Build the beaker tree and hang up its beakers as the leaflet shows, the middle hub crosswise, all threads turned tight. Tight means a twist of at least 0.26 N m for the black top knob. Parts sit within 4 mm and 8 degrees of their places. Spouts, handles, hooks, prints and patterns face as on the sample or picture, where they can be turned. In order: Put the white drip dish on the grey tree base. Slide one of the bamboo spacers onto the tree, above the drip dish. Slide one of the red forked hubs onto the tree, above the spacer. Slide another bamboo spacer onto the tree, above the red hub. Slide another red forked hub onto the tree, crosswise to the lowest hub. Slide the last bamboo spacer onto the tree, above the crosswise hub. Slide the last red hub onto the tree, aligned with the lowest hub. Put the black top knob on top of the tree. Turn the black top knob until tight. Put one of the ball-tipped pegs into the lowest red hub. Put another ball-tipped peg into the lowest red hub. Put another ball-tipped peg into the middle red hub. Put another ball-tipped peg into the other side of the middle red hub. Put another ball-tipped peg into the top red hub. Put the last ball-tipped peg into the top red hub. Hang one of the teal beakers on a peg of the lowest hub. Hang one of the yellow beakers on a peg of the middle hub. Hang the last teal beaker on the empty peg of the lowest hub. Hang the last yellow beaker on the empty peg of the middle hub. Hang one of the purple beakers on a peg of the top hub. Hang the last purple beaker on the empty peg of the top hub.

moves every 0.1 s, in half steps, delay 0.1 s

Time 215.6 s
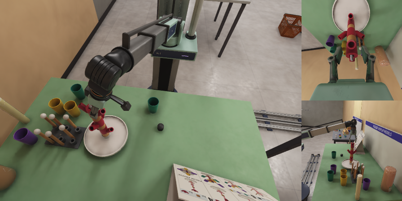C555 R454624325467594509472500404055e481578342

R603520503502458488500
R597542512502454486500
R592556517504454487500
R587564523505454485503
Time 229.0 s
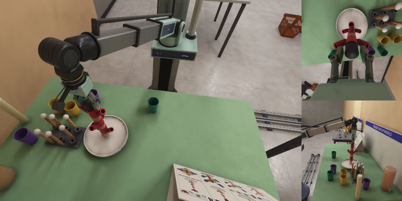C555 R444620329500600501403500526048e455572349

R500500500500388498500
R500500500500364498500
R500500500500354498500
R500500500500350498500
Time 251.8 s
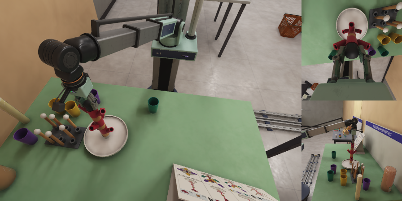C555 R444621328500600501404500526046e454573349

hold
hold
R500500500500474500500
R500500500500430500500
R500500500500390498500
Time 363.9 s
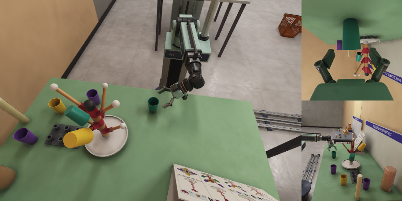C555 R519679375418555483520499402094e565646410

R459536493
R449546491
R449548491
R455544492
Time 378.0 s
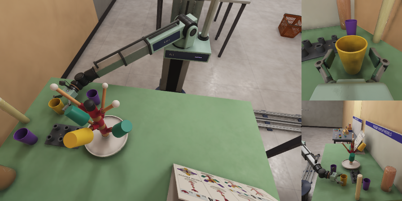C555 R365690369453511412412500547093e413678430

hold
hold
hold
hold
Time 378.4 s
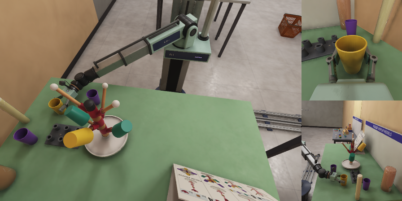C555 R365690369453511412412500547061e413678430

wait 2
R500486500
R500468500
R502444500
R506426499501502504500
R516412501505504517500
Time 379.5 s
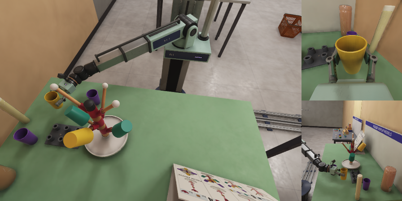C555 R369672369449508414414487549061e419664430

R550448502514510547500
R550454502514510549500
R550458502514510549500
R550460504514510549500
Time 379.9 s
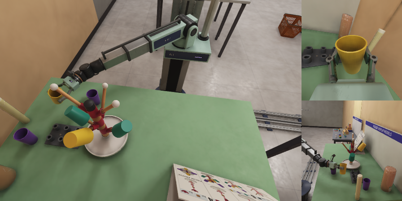C555 R377663369444501417424461552061e430659429

R552460503516510547500
R553460501516510547500
R553460501516510547500
R552462503516512549500
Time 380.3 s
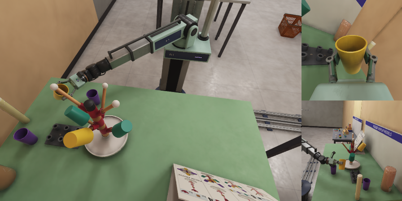C555 R385656370441492420440439551061e440658429

R555462501516512549500
R555462501518514548500
R555460501518514548500
R555460499518514548500
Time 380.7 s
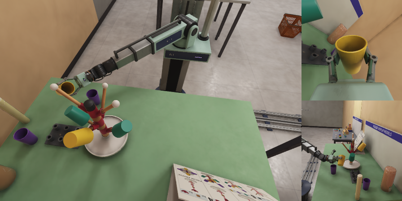C555 R394650370439482423462421548061e449657428

R555460497518514548500
R555460499519514546500
R555460499519514546500
R557460499519514546500
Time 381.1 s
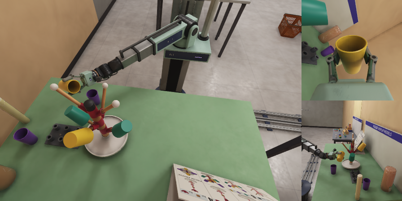C555 R402644370439474425487410542061e457656427

R557460499518514548500
R557460499518514548500
R557460497518514548500
R557460497517514545500
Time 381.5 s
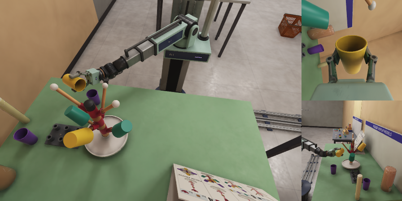C555 R411637370441466427514406532061e464654427

R557460499517516545500
R557460499517516545500
R557460499518516548500
R555460499518516548500
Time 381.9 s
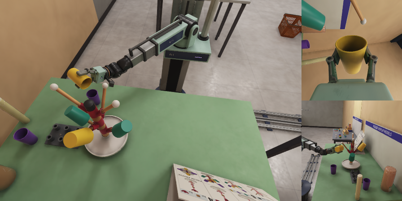C555 R420631370444458428540411522061e471652427

R555462499516516547500
R555462499517516545500
R557460499517516545500
R555460501517516545500
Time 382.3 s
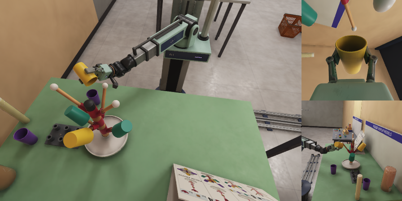C555 R429625370450451429563423509061e476651427

R555460501514516547500
R553462501514518547500
R553464501514518547500
R552464503515518545500
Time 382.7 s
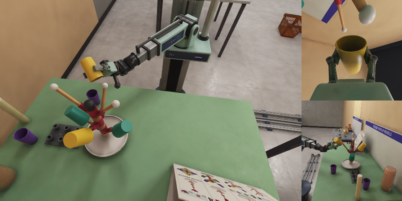C555 R438618370457445429581441496061e481648428

R550466502515516545500
R551468500514516547500
R549470500514516547500
R547474496514518547500
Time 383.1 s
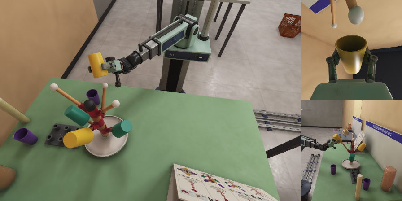C555 R446613371464441428592464484061e484646429

R544482493515518545500
R537500486511514540500
R526518478511512532500
R514528476507508521500
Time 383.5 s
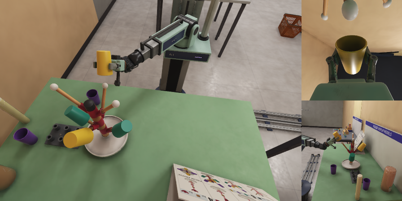C555 R453610370472438427596487474061e487644429

R504530476
R500522486
hold
hold
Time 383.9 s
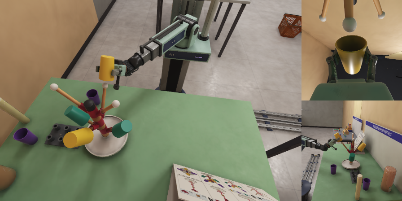C555 R455614366476438426595499470061e486648426

hold
hold
R497512493
R494526487
R490544476
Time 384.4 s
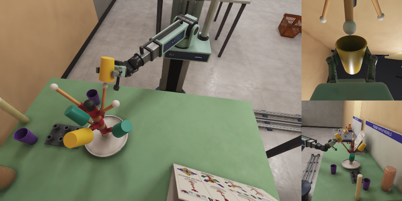C555 R455615366476438426595500470061e486649426

R487556467
R486566461
R485570457
R486566461
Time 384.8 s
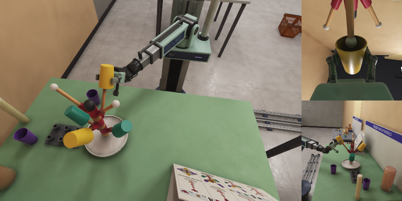C555 R453623361476438426595499470061e484655422

R489558466
R492546472
R493534479
R495524483
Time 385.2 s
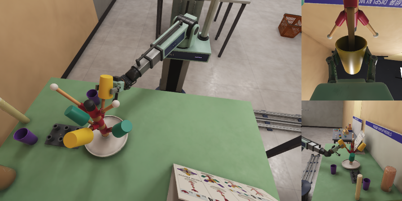C555 R452632356476438426595499470061e482664416

R496520487
hold
hold
hold
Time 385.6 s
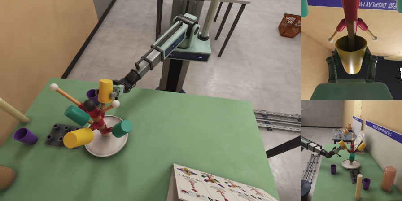C555 R451636353476438426595499470061e481667414

R500500500498500500500
hold
hold
hold
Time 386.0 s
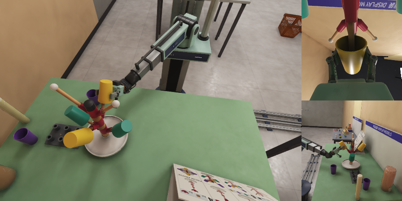C555 R451637353476437426595499470061e481667413

R500500500500500500517
hold
hold
hold
hold
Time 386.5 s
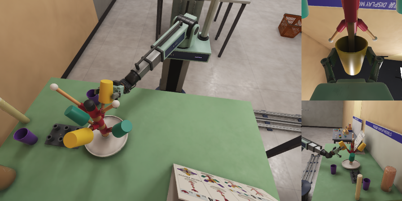C555 R451637353476437426595499470078e481667413

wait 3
R504508511
R507518521
R512530538
R516542551502500500500
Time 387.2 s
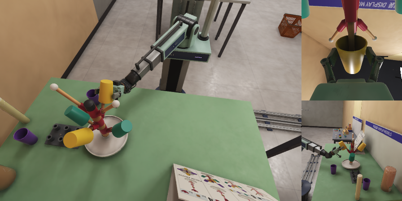C555 R451638354476437426595499470078e481668415

R515554569507500497500
R512560585515502494500
R497558591526504488500
R484552586537504484500
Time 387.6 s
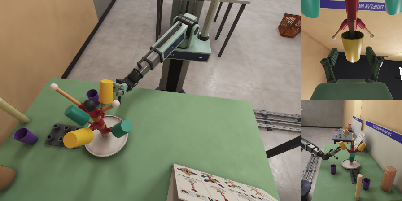C555 R453645364475440424595499469078e484673425

R473544579544506481500
R466538569546506481505
R461532564548506480500
R460528560548506480509
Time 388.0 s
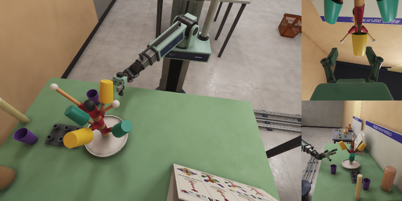C555 R450653377469460414594498467078e486669442

R458528558548508480500
R456528556546508479504
R456528556546508479500
R455528553548508480503
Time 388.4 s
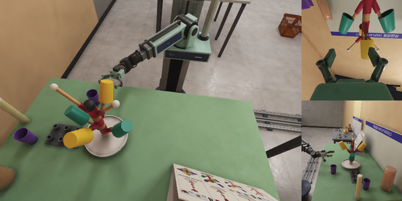C555 R443658386463487408593497463091e485660453

R455528553548508480500
R453530551548508480500
R451532549548508480500
R450536546548508480500
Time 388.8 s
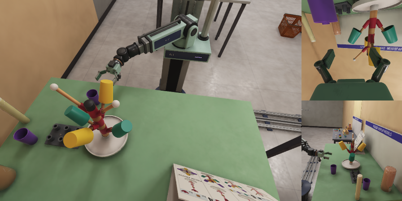C555 R436662394460515410591497459094e481651459

R447544540548508480500
R444552529546508481500
R444560509539508484500
R449564489531506487500
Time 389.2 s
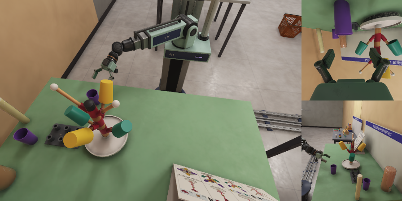C555 R428668401460541418589499455094e473644459

R461556477
R474542475
R485524483
R493512491
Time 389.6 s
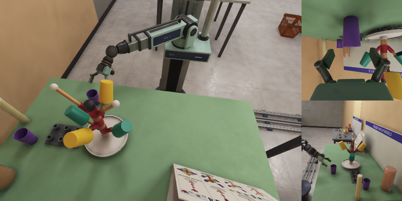C555 R421677398460554426588500453094e465646453

hold
hold
hold
R496510489
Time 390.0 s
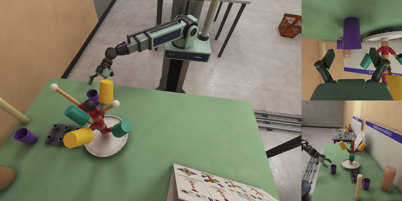C555 R420679397460554426588500453094e465647452

R491520480
R484538465
R477548456
R477550456
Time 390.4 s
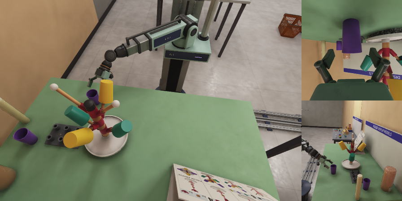C555 R419682394460554426588500453094e463649449

R478544460
R483534469
R488526476
R492516485
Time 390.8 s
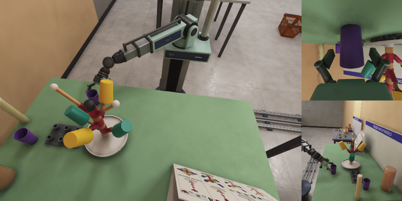C555 R415689387460554426588500453094e459655443

hold
hold
R500500500502500500464
hold
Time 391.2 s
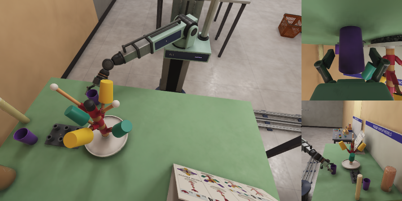C555 R415691386460554426588500453094e458657441

R500500500
hold
hold
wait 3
R498486500
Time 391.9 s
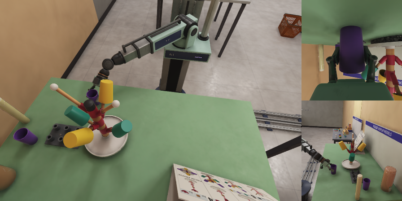C555 R415691386460555426588501453061e458656441

R498470500
R498444500498500498500
R500424498499500494500
R497408493497500481500
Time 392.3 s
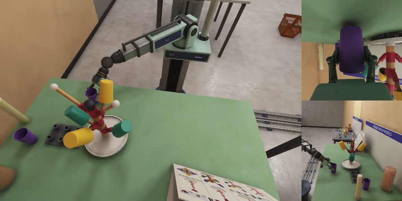C555 R415685386460555426588500453061e458653441

R496402487497498469500
R493408483495498459500
R493422481494496452500
R493434479494496450500
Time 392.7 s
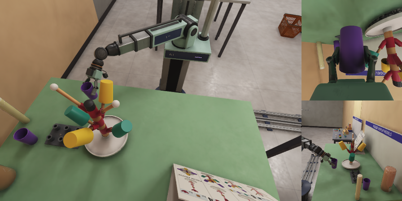C555 R414671384471559425587484453061e453639440

R493442479492496448500
R493446479492496448500
R493450479492496448500
R493452479494496450500
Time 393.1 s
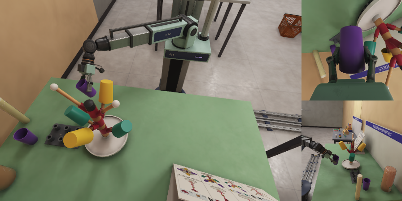C555 R413661381490563423580459456061e442629437

R494454477494496450500
R493456479494496448500
R493456479494496448500
R493456479494494448500
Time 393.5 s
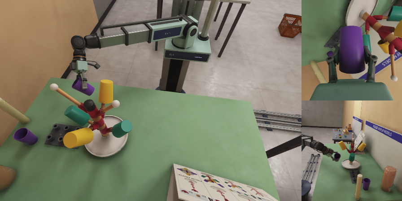C555 R412654377509561421566437459061e430623434

R493456479492494448500
R493456479492496448500
R493456479494496448500
R493456479494496448500
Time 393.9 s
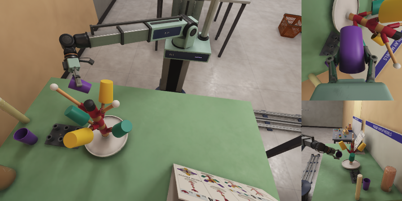C555 R411647374527553419546419463061e419620431

R491456478494496448500
R491456478494496448500
R491456478494496448500
R491454478494496448500
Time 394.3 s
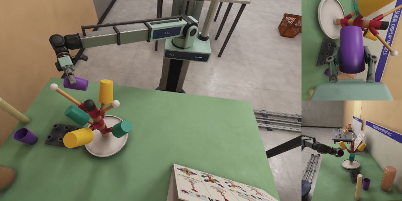C555 R410640370542541419522409465061e409619428

R491454480494496448500
R491454480494496448500
R491454480494496448500
R491454478494494448500
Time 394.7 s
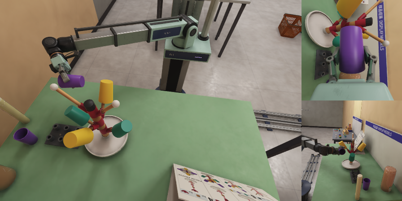C555 R409633367553525419496405468061e401621425

R491456478494494448500
R491456478494494448500
R491456478494496448500
R491456480494496448500
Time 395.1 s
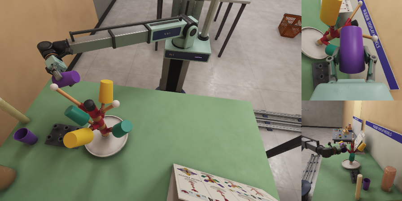C555 R407626364560509420473409469061e396623421

R491454480494496448500
R491454480494496448500
R491454478494494448500
R489456478494494448500
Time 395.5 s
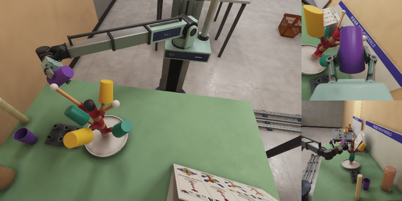C555 R406619361561490422449419470061e393627417

R489456480494494448500
R489456480494496448500
R489456480494496448500
R489456478494496448500
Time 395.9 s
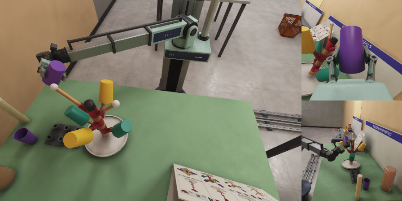C555 R404611357557468424427439470061e393630412

R489456478494494448500
R489456480494494448500
R489456480494494450500
R489456480494494448500
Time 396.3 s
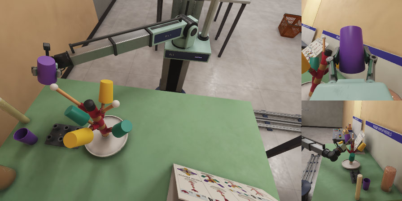C555 R403604353548451427413461469061e396632408

R489456478494494448500
R489458478494494448500
R489460480494496448500
R489462478494496448500
